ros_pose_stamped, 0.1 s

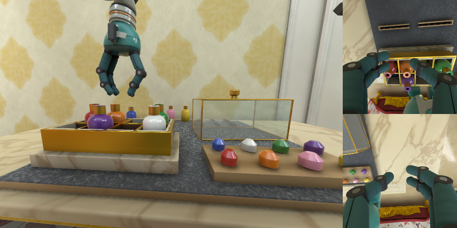R 454 -377 1018, -2 -1 -100, 0 -100 1, 21, tips 0 -19 145, 12 19 146, -12 19 147. L 469 161 940, -1 8 -100, -12 -99 -7, 34, tips 0 26 145, 12 -25 146, -12 -25 147. Base. Head 5 8. Camera 182 8 919, 99 9 -14, 9 -100 0
right_pose: {position: {x: 0.4544, y: -0.3773, z: 1.0185}, orientation: {x: 1.000, y: -0.001, z: -0.008, w: 0.007}}
right_gripper: {position: 0.0213}
right_thumb: {thumb_x: 0.0000, thumb_y: -0.0194, thumb_z: 0.1450}
right_index: {index_x: 0.0115, index_y: 0.0190, index_z: 0.1464}
right_middle: {middle_x: -0.0115, middle_y: 0.0189, middle_z: 0.1469}
left_pose: {position: {x: 0.4694, y: 0.1613, z: 0.9400}, orientation: {x: -0.997, y: 0.061, z: 0.007, w: 0.038}}
left_gripper: {position: 0.0342}
left_thumb: {thumb_x: 0.0000, thumb_y: 0.0260, thumb_z: 0.1451}
left_index: {index_x: 0.0115, index_y: -0.0254, index_z: 0.1462}
left_middle: {middle_x: -0.0115, middle_y: -0.0251, middle_z: 0.1466}
base: {forward: 0.0000, left: 0.0000, turn_left: 0.000}
head: {pan: 0.087, tilt: 0.140}

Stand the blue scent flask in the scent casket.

right_pose: {position: {x: 0.4544, y: -0.3774, z: 1.0184}, orientation: {x: 1.000, y: -0.001, z: -0.008, w: 0.007}}
right_gripper: {position: 0.0214}
right_thumb: {thumb_x: 0.0000, thumb_y: -0.0195, thumb_z: 0.1449}
right_index: {index_x: 0.0115, index_y: 0.0191, index_z: 0.1464}
right_middle: {middle_x: -0.0115, middle_y: 0.0190, middle_z: 0.1468}
left_pose: {position: {x: 0.5178, y: 0.1750, z: 0.9373}, orientation: {x: -0.991, y: 0.127, z: 0.000, w: 0.035}}
left_gripper: {position: 0.0345}
left_thumb: {thumb_x: 0.0000, thumb_y: 0.0262, thumb_z: 0.1451}
left_index: {index_x: 0.0115, index_y: -0.0261, index_z: 0.1462}
left_middle: {middle_x: -0.0115, middle_y: -0.0258, middle_z: 0.1465}
base: {forward: 0.0000, left: -0.0001, turn_left: 0.000}
head: {pan: 0.086, tilt: 0.139}
